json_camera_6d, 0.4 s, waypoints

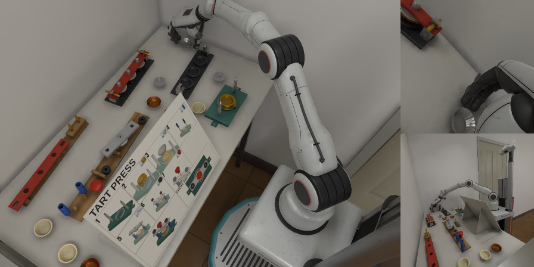R -60 -396 1373, 5 38 93, -89 -40 21, 67, tips 21 22 176, 33 111 178, 9 111 177, -14 57 94, -30 56 85. Base. Camera 973, 2 -53 -84
{"arm": {"position": [-0.060, -0.396, 1.373], "rotation": [-0.448, 0.836, -0.316, -0.893, -0.399, 0.210], "gripper": 0.067, "thumb": [0.021, 0.022, 0.176], "index": [0.033, 0.111, 0.178], "middle": [0.009, 0.111, 0.177], "ring": [-0.014, 0.057, 0.094], "little": [-0.030, 0.056, 0.085]}, "base": [0.000, 0.000, 0.000]}

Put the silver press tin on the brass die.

{"arm": {"position": [-0.060, -0.396, 1.373], "rotation": [-0.442, 0.829, -0.342, -0.896, -0.395, 0.202], "gripper": 0.058, "thumb": [0.021, 0.025, 0.176], "index": [0.033, 0.108, 0.178], "middle": [0.009, 0.108, 0.177], "ring": [-0.014, 0.057, 0.093], "little": [-0.030, 0.055, 0.085]}, "base": [0.000, 0.000, 0.000]}
